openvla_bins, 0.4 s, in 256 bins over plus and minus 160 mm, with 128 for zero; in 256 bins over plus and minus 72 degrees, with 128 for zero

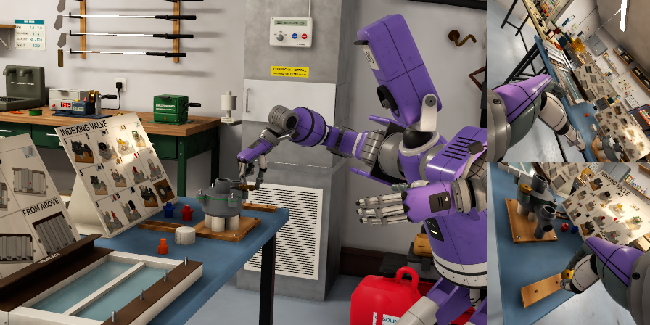R 22 68 1939, -3 98 18, -92 4 -40, 10, tips 15 28 124, 15 63 125, 7 44 64, -10 41 57. L 267 66 1283, -68 2 73, 70 -27 66, 96, tips 15 12 123, 21 -106 124, 4 -106 125, -13 -107 122. Base. Camera 1373, 3 -98 -18

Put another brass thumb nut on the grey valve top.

109 90 77 128 128 128 0 128 128 128 128 128 128 128 128 128 128 128 128 128 128 128 128 128 128 255 128 128 128 128 128 128 128 128 128 128 128 128 128 128 128
